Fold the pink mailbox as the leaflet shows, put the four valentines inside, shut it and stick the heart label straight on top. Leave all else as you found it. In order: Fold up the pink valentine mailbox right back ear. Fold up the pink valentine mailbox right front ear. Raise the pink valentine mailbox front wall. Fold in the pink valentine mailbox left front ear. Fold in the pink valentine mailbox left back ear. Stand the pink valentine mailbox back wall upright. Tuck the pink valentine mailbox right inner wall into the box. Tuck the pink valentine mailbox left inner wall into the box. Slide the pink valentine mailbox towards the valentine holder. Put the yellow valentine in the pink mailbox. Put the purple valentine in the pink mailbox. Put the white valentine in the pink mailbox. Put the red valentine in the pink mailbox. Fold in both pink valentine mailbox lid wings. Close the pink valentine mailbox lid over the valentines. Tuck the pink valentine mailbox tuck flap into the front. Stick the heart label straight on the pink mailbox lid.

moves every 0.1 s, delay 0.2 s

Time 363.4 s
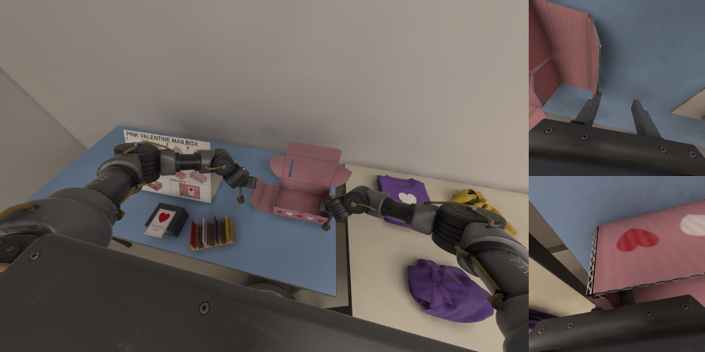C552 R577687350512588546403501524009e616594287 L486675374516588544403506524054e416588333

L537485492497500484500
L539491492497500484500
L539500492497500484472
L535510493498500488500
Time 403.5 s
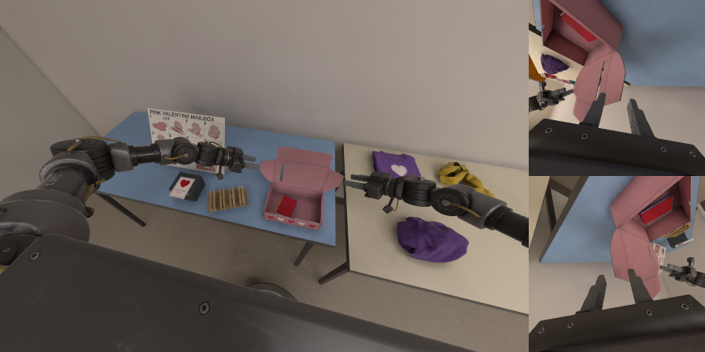C552 R586640356439552560426491433039e648576260 L496640378582552526465509593039e392579326

R484511510 L519510502500500500500
R489503499500501499475 L509503494500500500475
R492498491 L503498489
R492497490500500500476 L503498487500500500476
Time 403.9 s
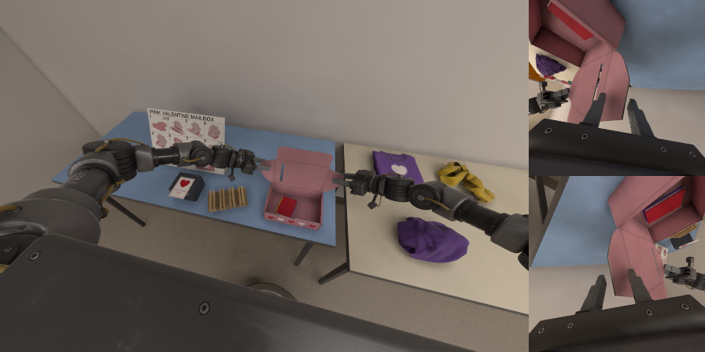C552 R578646362438552560427490433038e641582267 L507646380582552525466509593038e402584329

R490498490 L504498488
R493499492500502500500 L503500490500498501500
R492499493500508499500 L504499490500492501500
R491499495500515499500 L506499490500485501500
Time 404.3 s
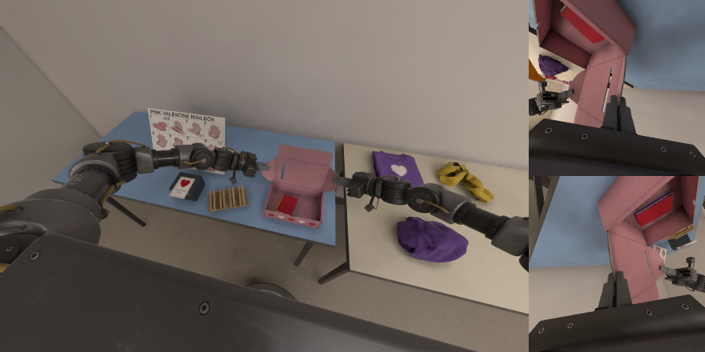C552 R575646359439552560426491433003e642582266 L508646376582552525465509593003e402584329

R491499496500519499500 L506499492500481502500
R491499498500519499500e496510499 L507499494500481502500e507511498
R492499499500519498500 L507500495500481502500e511512499
R492499500500519498500 L507500495500481501500e514514499
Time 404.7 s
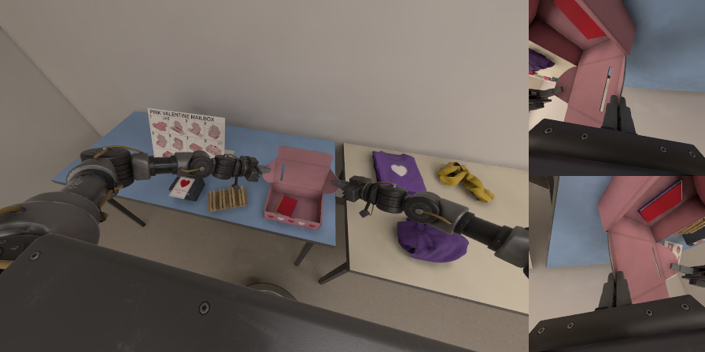C552 R574645357453553570415493448002e643585262 L508645373574554541448507585002e400587326

R492500499500519499500 L507500495500481502500
R492500499500519499500 L507500495501481502500
R492499500500519499500 L507500496501481502500
R492499501500519498500 L507500497500481501500
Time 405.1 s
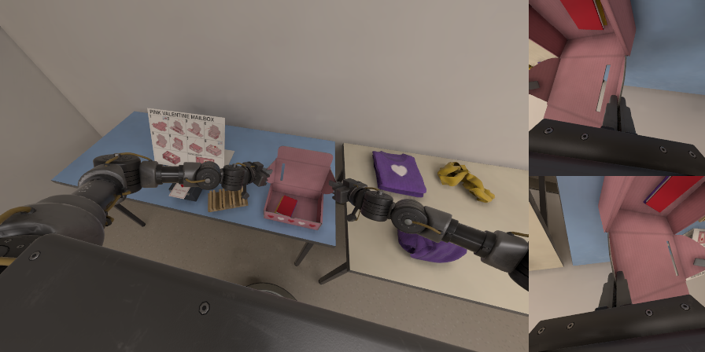C552 R572645356476555580403495475002e640590263 L510645371558555560426505567002e405593325

R493500501500519498500 L506500498500481501500e531511504
R493500501500519498500e474513521 L506500498500481502500
R493500501500520499500e472504529 L506500498501481502500
R493499502500518499521 L507500498501481502521
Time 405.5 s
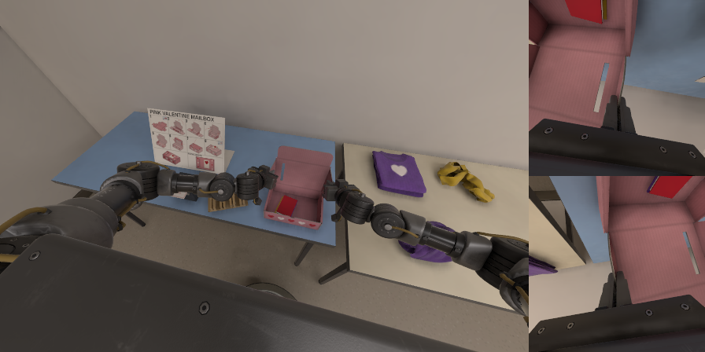C552 R570645356501556583400498503002e631598268 L512645370537556574410502544002e415600325

R487500504500512499500 L514500498500488501500
R480500506 L521500497
R484500505 L516500497
R492499502 L508499498
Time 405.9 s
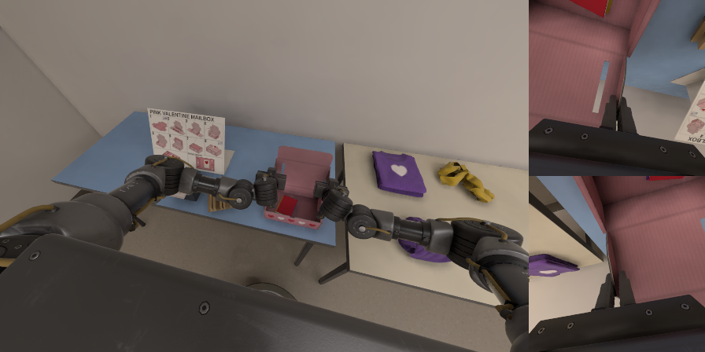C552 R566645357522556580404500527016e621598280 L515645370517556581402499521012e431599329

hold
hold
hold
hold
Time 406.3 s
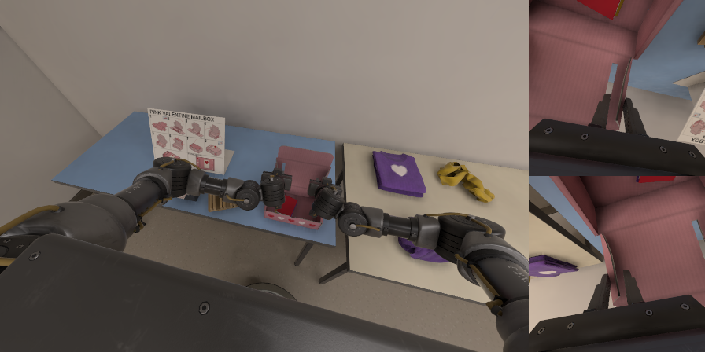C552 R563645358523556580404500528024e617598282 L519645369516556581402499520024e435600329

R508500497500491501496 L491500501500508499496
R518499494501483502493 L481499502500516498493
R524499493501479502500 L477499504500521498500e439504484
R520498496501479502516 L482498505500522497516e446499485
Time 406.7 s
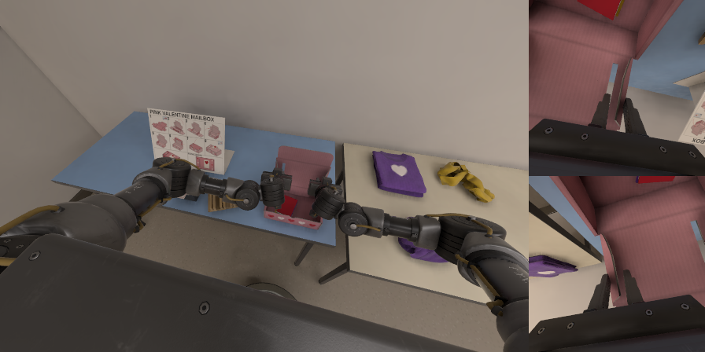C552 R563645358520556580403500524024e619599279 L518646369519557580403500523024e432600328

R516500500501478502500 L485500508500522497500e455490491
R513501501500479502500 L488501507499521498500
R512496495500480502500 L488496501499520498500
R511490488500481503500 L485490494499519498500
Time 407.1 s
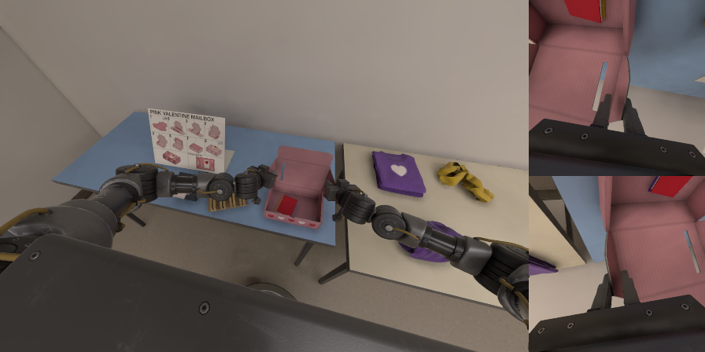C552 R571645356494555583400497495017e634599263 L510645372543555571414503550028e411600324

R510486482501481503500 L483485489500519498500
R510485482501481502500e522473484 L483485489500519498500
R511488485500481502500 L484489491499519498500
R511492490499481502500 L485493495499519499500
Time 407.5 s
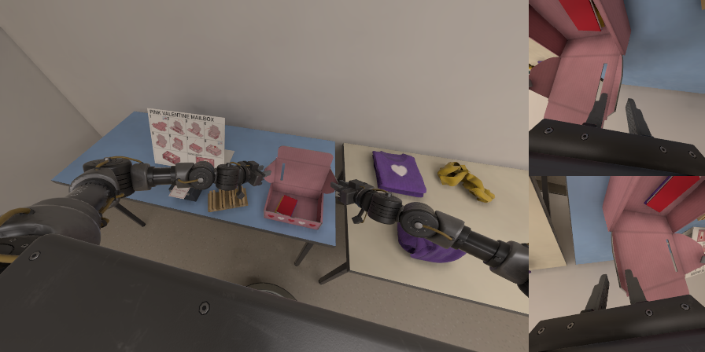C552 R576642352471554579405494469033e644590256 L504642370562555556430505571033e397592322

R512500497499481501500 L487499502499519500500
R512505503499481500500 L490505508499519500500
R512509506499481500500 L492509512499519501500
R512510508499481500500 L493510513499519501500
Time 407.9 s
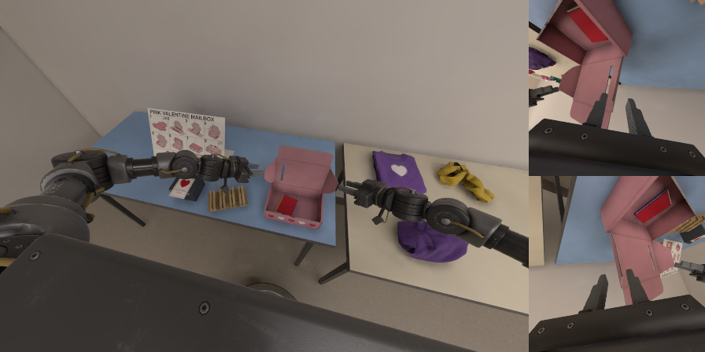C552 R580639348450554568417492445033e650581252 L498639368575554538451507587033e389584321

R511510508499481499500 L493510512499519501500e515489515
R510509508498481499500 L494509511498519501500
R507507508498481500500 L497507510499519501500
R503506508498481500500 L502506508499519501500
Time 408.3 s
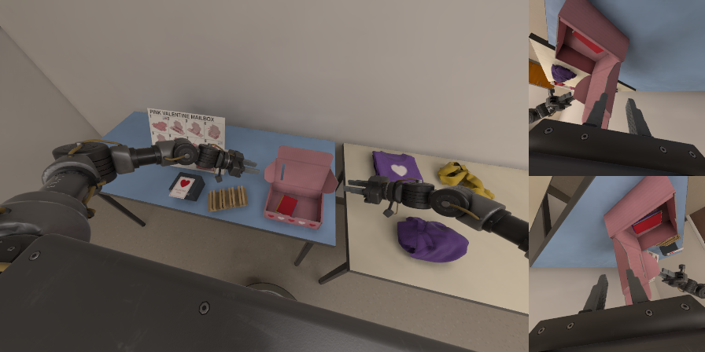C552 R585643351435555552434492426033e648579258 L495643373582555516475508597033e392580325

R498504508499482500500 L506504507499518501500
R493503509499482499500 L510503506499518501500
R491503509498481499500 L512502504499519501500
R490501509499482499500 L512501503499518501500
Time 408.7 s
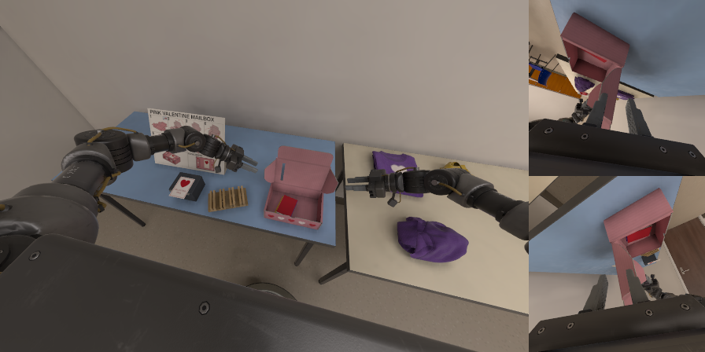C552 R587645354424556533455490411033e641576272 L495645376583556494501509600033e404577333

R494499506499489500500 L508500503499511501500
L503500501500504501500
R500499499500499500500
hold
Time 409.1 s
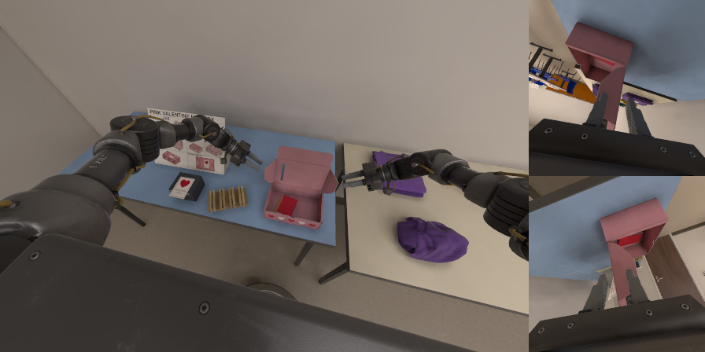C552 R584646357419557514476489404033e628572287 L499646378579557475523511597033e421573339

hold
hold
hold
hold
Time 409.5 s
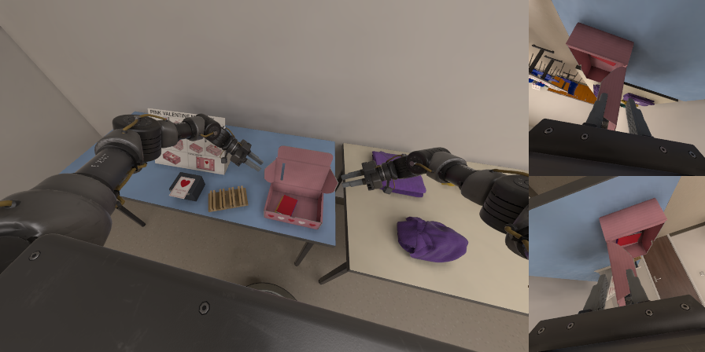C552 R584645357419557513477489403033e628572289 L500646378578557475523510597033e422573340

R490500502 L510499498
R481500505500501499500 L520499497
R474500508 L527500497500501500500
R476500508501501500500 L526501497501501500500
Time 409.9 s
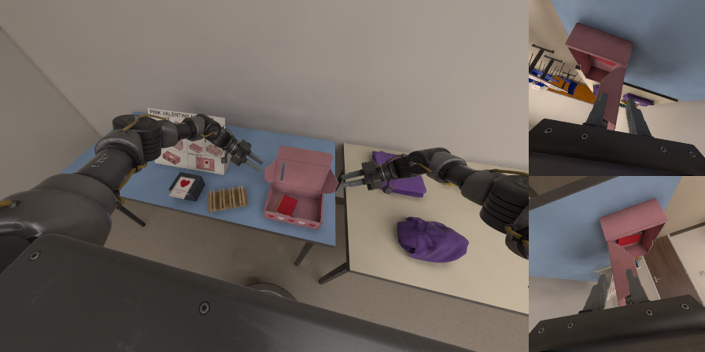C552 R583646358419557513477489403033e627572289 L500646378578557475523510597033e422573340

R473500508 L529500495
R470499507 L531500493
R467499507 L532499492
R469500508500500500467 L530500492500500500467
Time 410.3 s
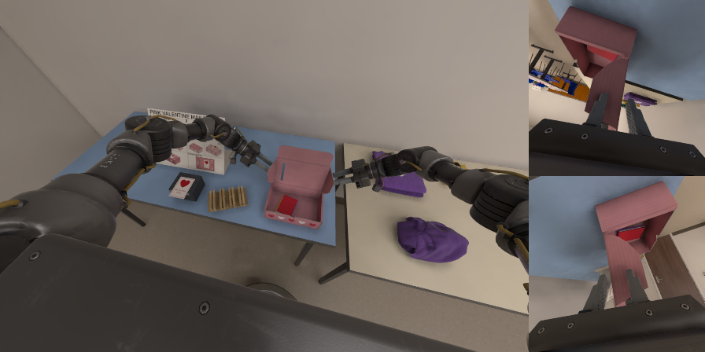C552 R573646361419557515476490404034e625574290 L511646376578557474524510596034e429574341

R479501506 L521500496
R491500504 L510500500
R500500503 L502500502
L501500501
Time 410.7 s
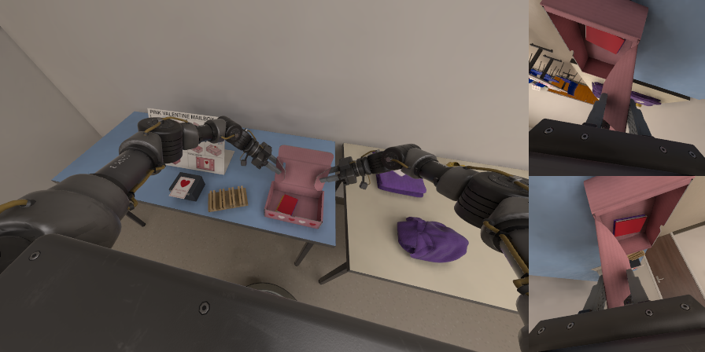C552 R562646363419557514476490403034e620575293 L522646374578557474525510596028e436575341

R501500502 L501500502
R500500502 L501500503
hold
L500500502
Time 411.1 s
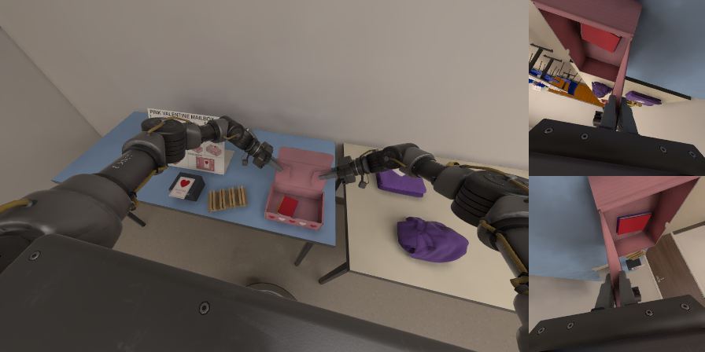C552 R562646365419557514476490403008e619575294 L523646374578557474525510596007e437575341

hold
hold
R498501493508501498500 L499501494508498498500
R497501487515501496500e532505475 L497501487515498496500
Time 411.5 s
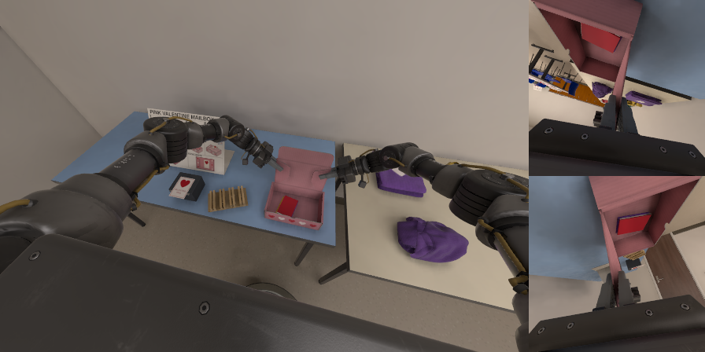C552 R562646365419557514476490403007e618575295 L523646375578557473526510596007e438575341

R495502482520501495500e536506467 L495502482520498494500e449509492
R495502482520501495500e531508469 L495503482520498494500
R495503483520501496500 L496504484520499494500
R496504484520500496500 L496505485520499494500
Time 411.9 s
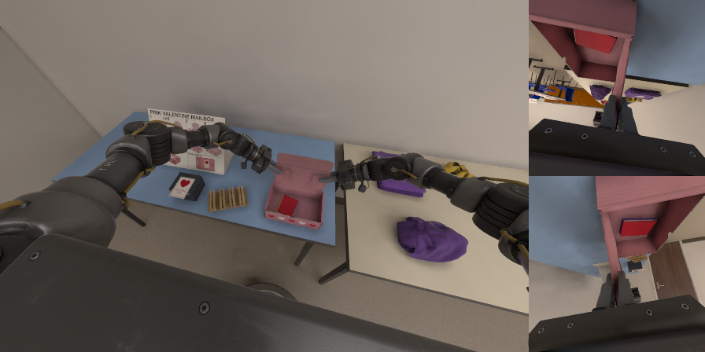C552 R561646360422557526476511403007e628576288 L522646370580558485525489596007e426577340

R496505484520500496500 L496506484520499494500
R496507484520500496500 L496507484519498494500
R496508484520500496500 L496509484520499494500
R496509485520500497500 L496509485520499494500
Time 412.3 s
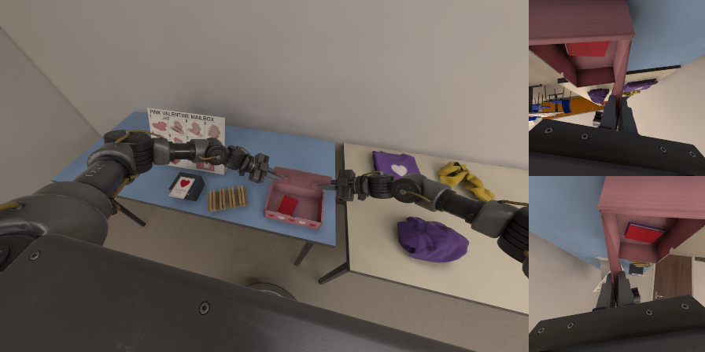C552 R559648353426554541478539410007e636580276 L520648363584554501524461589007e413580335

R496510486520500497500 L497511486520499493500
R496511486520500496500 L497512487519499493500
R496512487520501496500 L497513487520499493500
R497513487520500497500e496521483 L497513488520499494500
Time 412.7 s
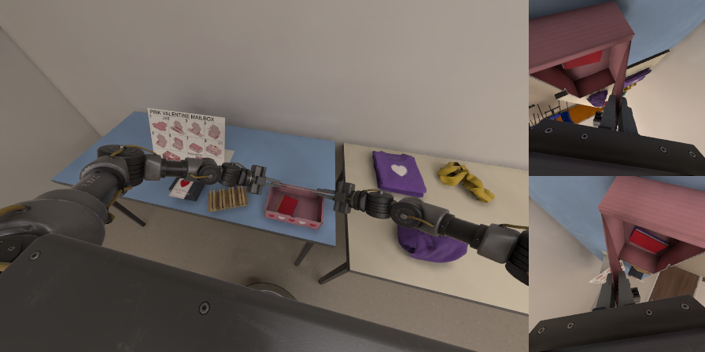C552 R558652348429545555482563425007e639587266 L519652358588545515520437575007e406588329

R497514489520500497500 L498514489520499494500
R497514490519500497500 L498514491518499494500
R498510493512500498500 L499510494512499496500
hold
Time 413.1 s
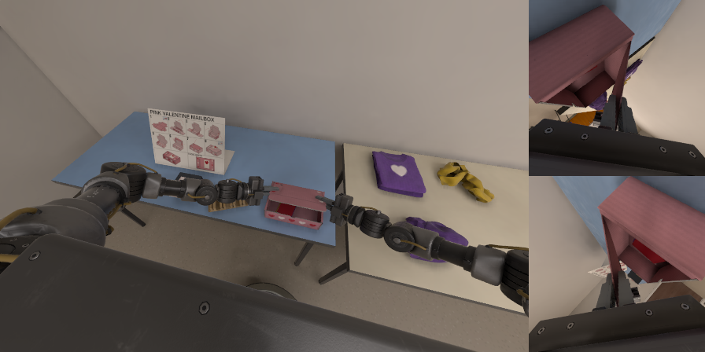C552 R556657343432533566487582445007e638596260 L517657353591534525516418554007e404597322

hold
R500500500500500501500
hold
L500500500500499498513
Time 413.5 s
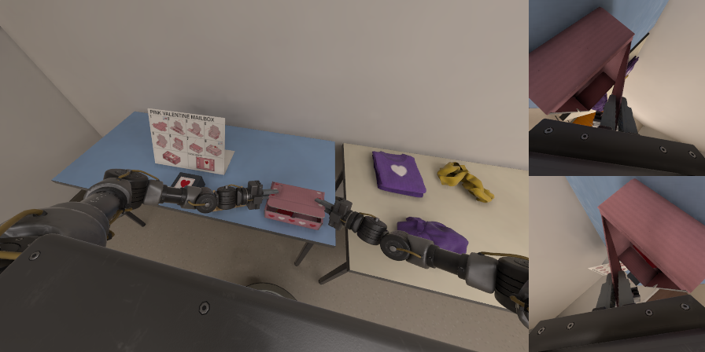C552 R556659342433529568489587451007e637600257 L517659352591530528514414548007e404601319

hold
hold
hold
L494497498
L481493494e483491498
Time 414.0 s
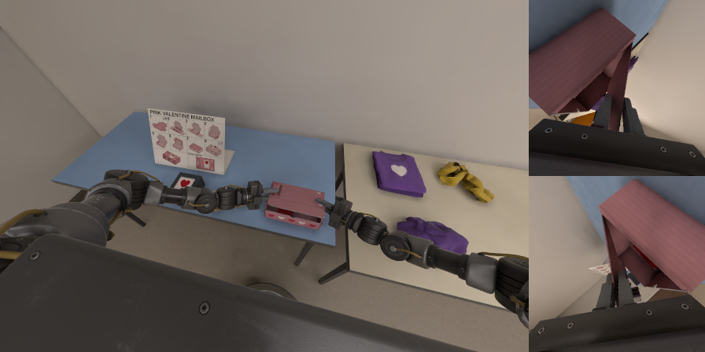C552 R556659342433529568488587451007e637600257 L517659352591529528513413548020e404602319

L469490491
L465489489
L468487489500499501524
L474482488500498502500
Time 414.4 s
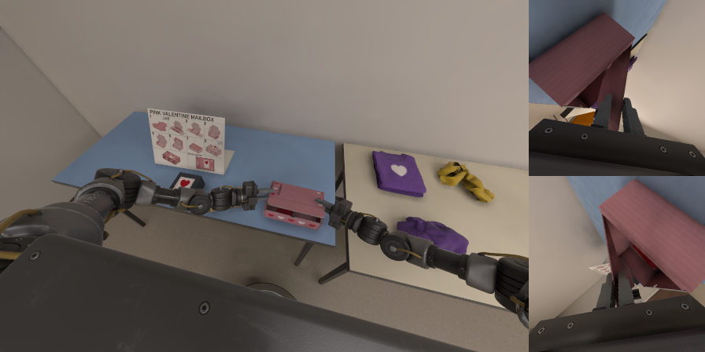C552 R556658342432529568488587452007e636600257 L510657350591529528512413549020e398599318

L485472488499496504500
L496461487498492506500
L507456487498489508500e492482505
L514459486498489509500e504488511
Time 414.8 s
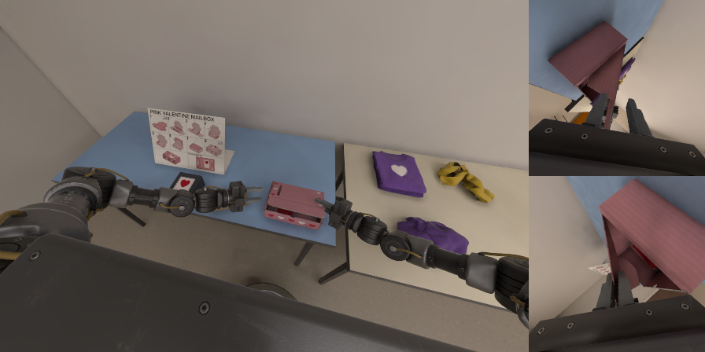C552 R556659342433529568488587451007e637600257 L500649345590532531513414549042e387592314

L521470487498490508500e518498516
L530485488498491507500
L538496489498492506500
L543501489498492506500
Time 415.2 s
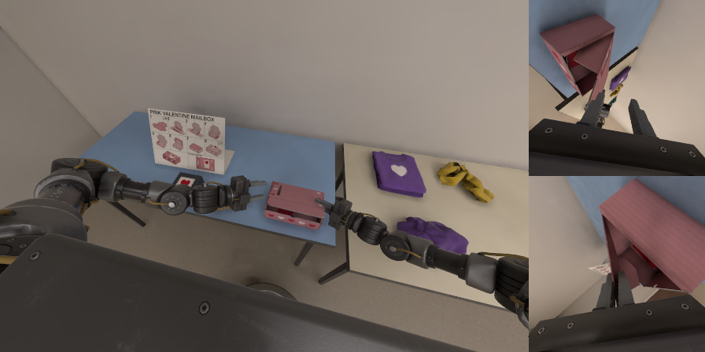C552 R556659342433529568488587451007e637600257 L505634340580542543515417554044e387587318

L543503490498492506500
L543504490499493506500e559522511
L543504490499493505500e561520508
L543504489498493505500e562518504
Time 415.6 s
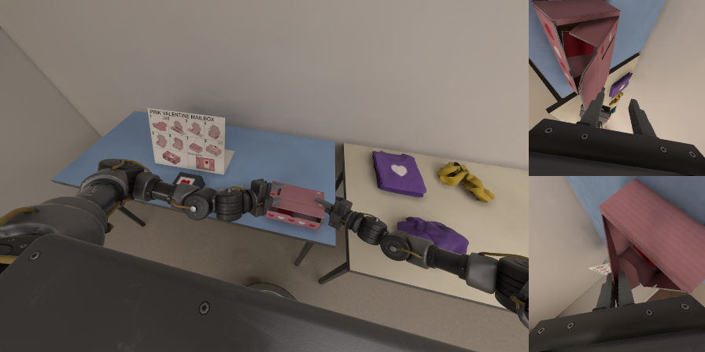C552 R556658342433529568488587451007e637600257 L520633335571550550516420558044e406597324

L543504489498492506500
L543503490498492506500
L534502491499494505500
L518501495
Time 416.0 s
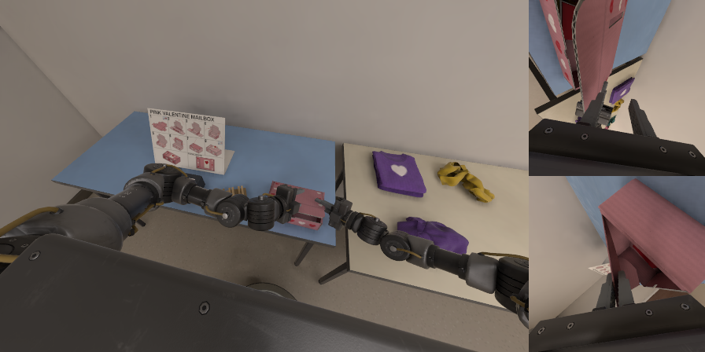C552 R556659342433529568488587451007e637600257 L538635331562556555516422561044e431604326

L504500499
hold
hold
hold
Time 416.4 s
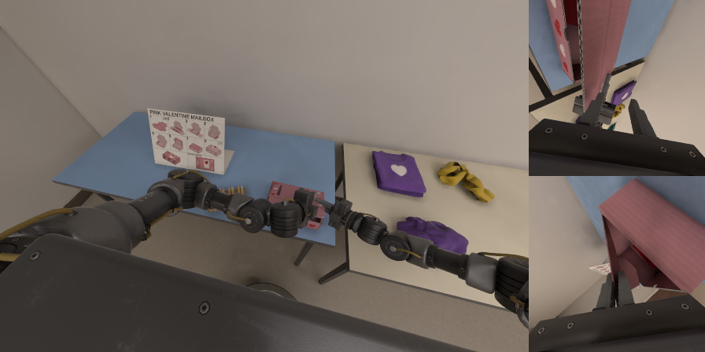C552 R556659342432529568488587451007e636600257 L546635329556559558516423562044e443607324

hold
L499511494
L497522488
L497528488
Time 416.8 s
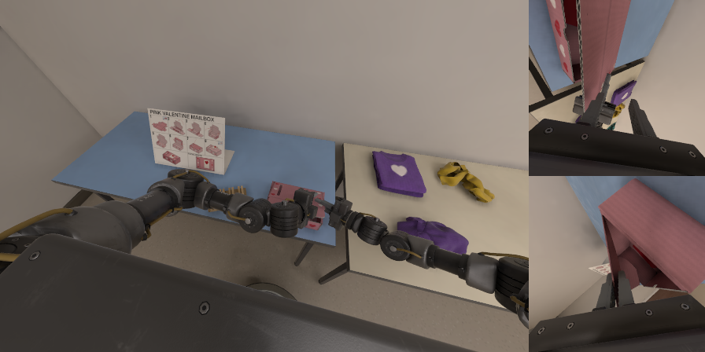C552 R556659342433529568488587451007e637600257 L546635329556559558516423562044e443607324

L498530491
R500498501 L500532498
L500531505
L502528512
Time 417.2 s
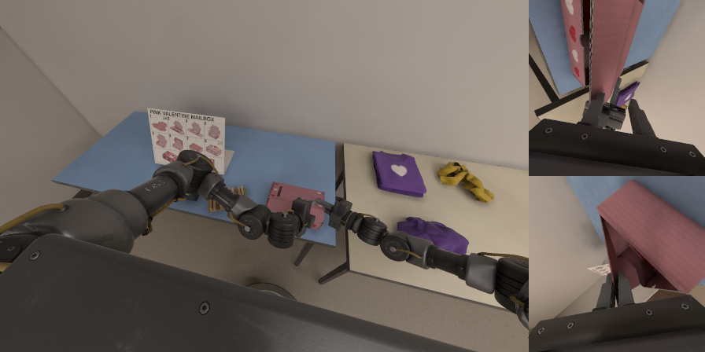C552 R556660341433530568489587452007e636600257 L546645325557558558515423562043e451596331

L503523517
L505517521
R499499499500500502500 L505511521
R498502497504499501500 L503510514
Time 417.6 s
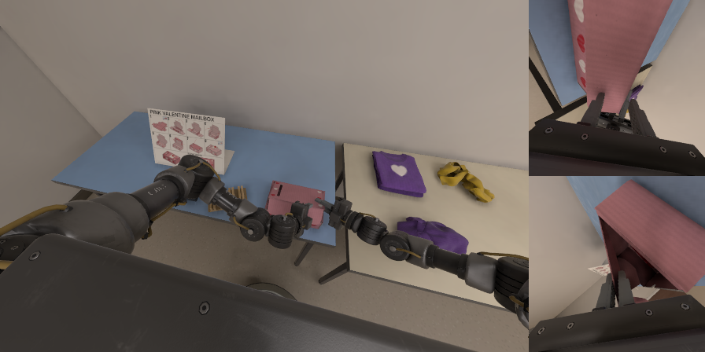C552 R556659342433529568489587452008e637600257 L547655329557558558516423562043e450600329

R498507494508499499500 L501511505
R498510492510499498500 L499512499
R499510493510499498500 L500511498
R499507494 L500508500
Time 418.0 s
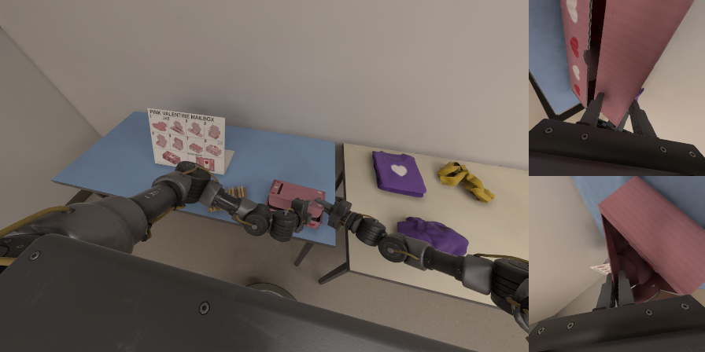C552 R556660342433526570489589457007e635602256 L548659334556559558516424563044e448604326

R499504496
R499502497500499500500
hold
L500500501
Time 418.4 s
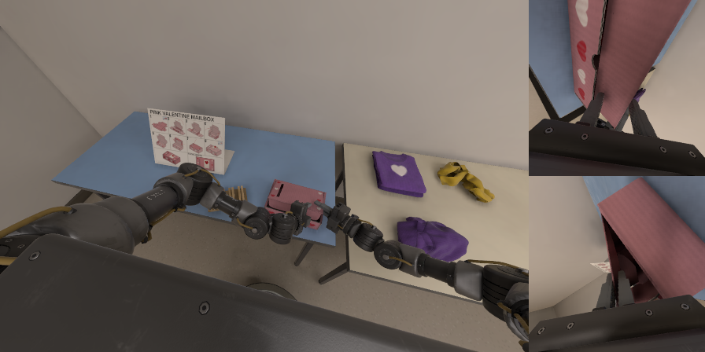C552 R556662341434521572491593465007e633605255 L547662333557559558516424562045e448604326

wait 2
L492499498500502500523
L483497495500504500500
L477496494500506500500
L478496495500506500500e482488509
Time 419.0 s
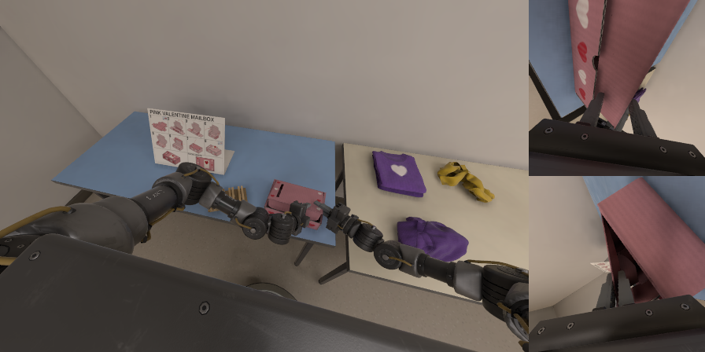C552 R555662341434520572491593465007e633605255 L546662332557559557517424562044e447604326

L488502500
L498507507
L503511508500500500500
R500501499500500500513 L502510504
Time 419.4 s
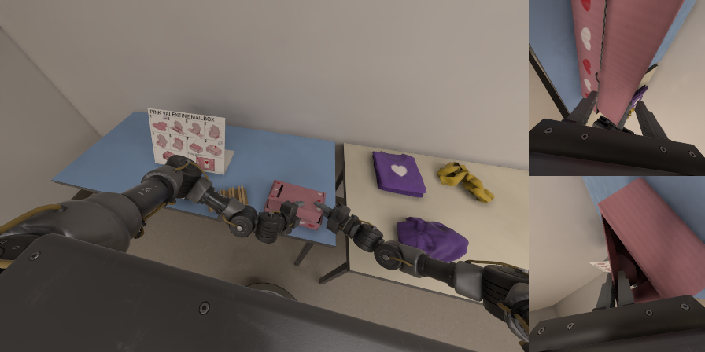C552 R556662340433521572491593465007e634605255 L539662332561559553521424561068e441600329

L500506501
hold
L500502501
R501499501501500500500
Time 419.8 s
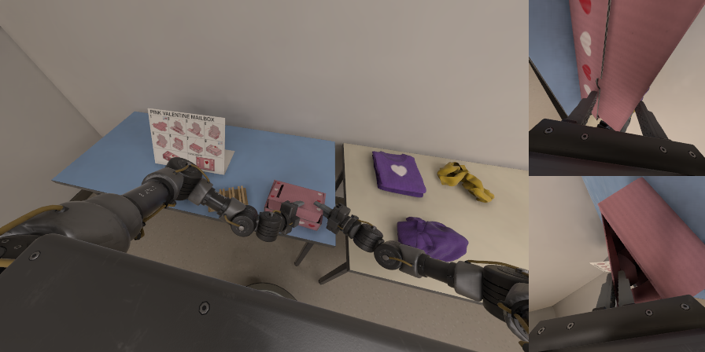C552 R556662340433521572491593465014e633605255 L540665333561559553521424561068e441601329

R500499501
R501499499
R508497492
R517494483
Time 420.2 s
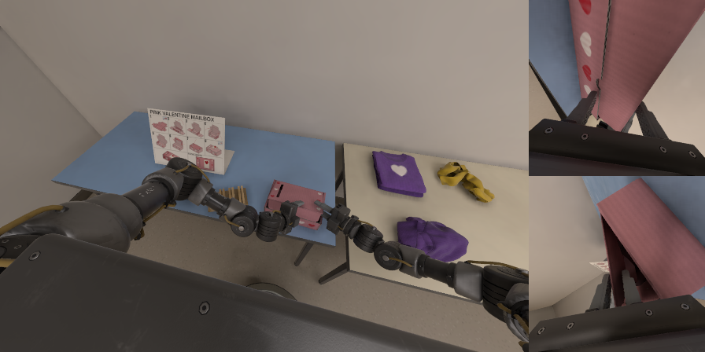C552 R556662340433521572491593465020e633606255 L540665333561559553521423561068e441602328

R523492477
R523492475
R522493476
R520495478e515486484 L500503499
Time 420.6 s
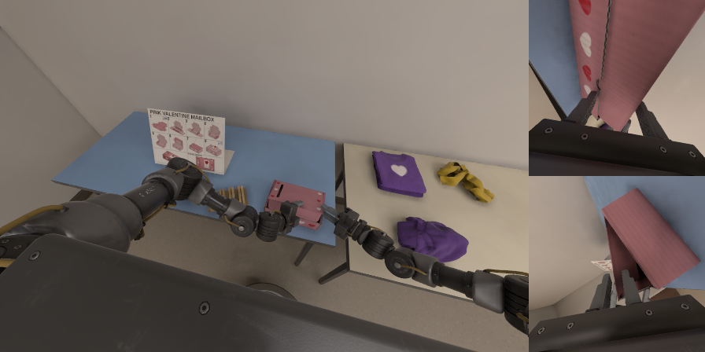C552 R562660333433520572491593465020e638603250 L540665333561559553521423561068e441602328

R513497486 L499513497
R505498495 L499523495
L498527494
L499523496
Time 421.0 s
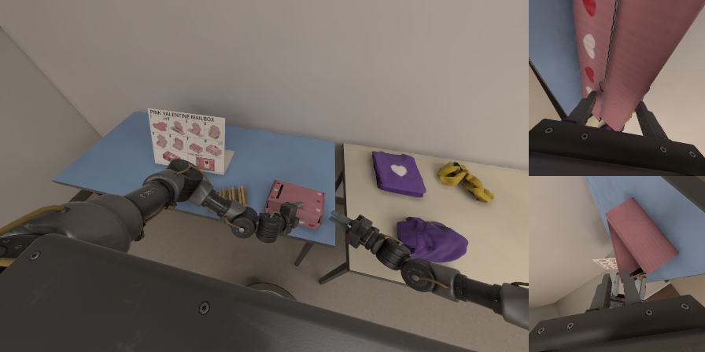C552 R569658326433520572491593465020e644598243 L539668333561559553521423561068e441602328

L499519497e505508494
L499514498
L499508499
hold
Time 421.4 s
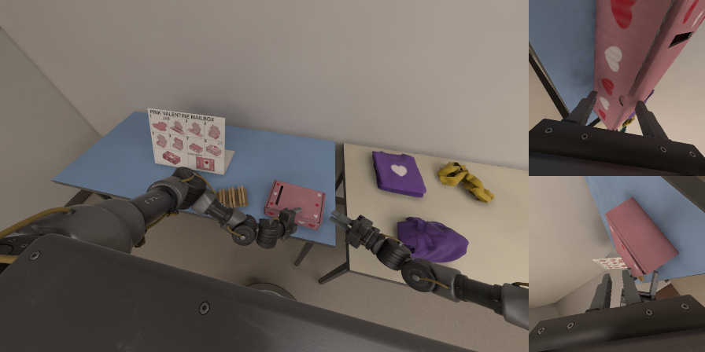C552 R569658326433520572491593465020e644598243 L539677331561559553521423561068e443607324

L500501500
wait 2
R502500503494504504514 L500495500
R503499507488508507500 L498488497500500500500
R504499509485510509500 L487480486502499499500e491500500
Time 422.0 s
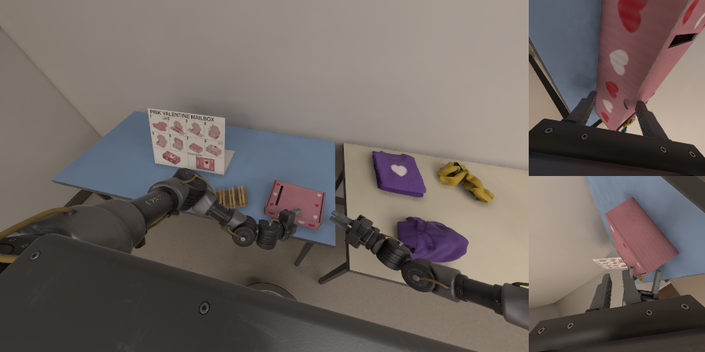C552 R569658326433520572491593465020e644598243 L539678331561559553521423561068e443608324

R503498510485510509500 L473477474503498499500e481514488
R504498509485510509500 L459481474503497500500e466524477
R503497509485510509500 L452485483503497500500e453528469
R504498509485510509500 L447489495504498500500e446518471
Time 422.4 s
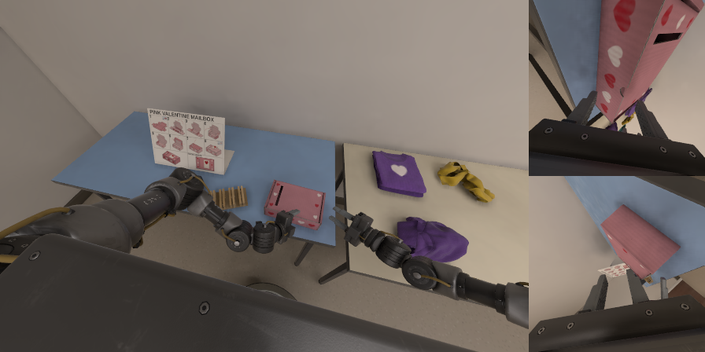C552 R570658329440527575476584451034e644597242 L534671326561557555520422559068e439609323

R503499509485509510500 L443493501504498499500e445506480
R504499509485510510500 L441494505504498499500e443497482
R504500509485510509500 L441495505504498499500e441493480
R504499508485510509500 L441494504503498500500e443486482
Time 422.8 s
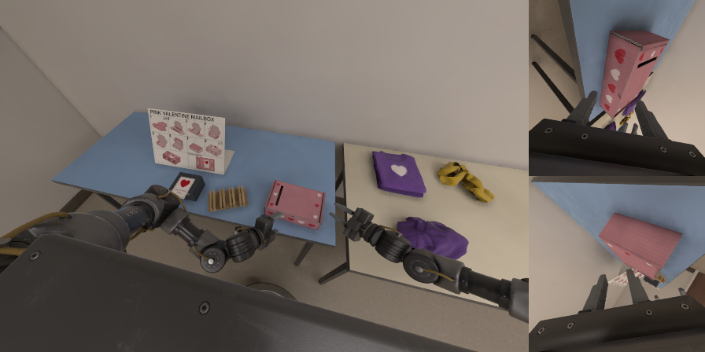C552 R572657333446535576459568440034e645595244 L514666322559555559518420557068e420615313

R504498508485510509500 L441494504503498499500e449480487
R504499508485510509500 L442494504503498499500e448477483
R504499508485510509500 L442494505503498500500e447475478
R503499508485509509500 L442494504503498500500e450471479
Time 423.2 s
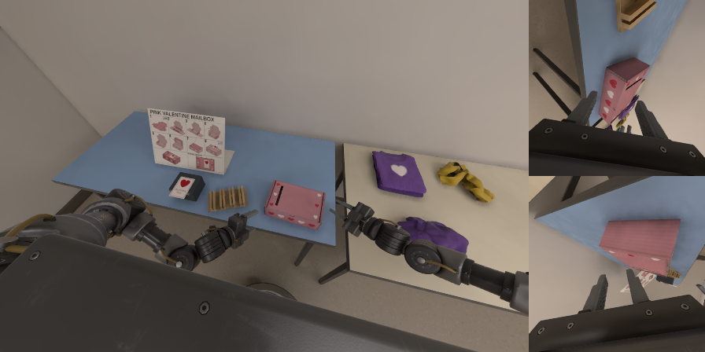C552 R574657336451544575442548434034e646593246 L491664324558552562516418554068e397610307

R502499508485509509500 L441494504503498499500e456467483
R503499508485510509500 L442495503503498499500e460466482
R503499508485510509500 L443495504503498500500e460466476
R503498508485510510500 L442495503503498500500
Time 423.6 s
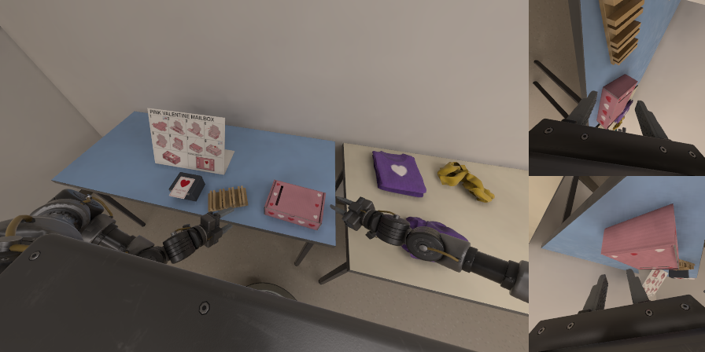C552 R575656339455553572428526435034e646590250 L467661326557549566514415551068e377599299

R503498507486509509500 L442494504
R502500504491506506500 L442494504503499500500
R501500502 L443494505503498500500
R500501499499500500500 L445496506503498499500
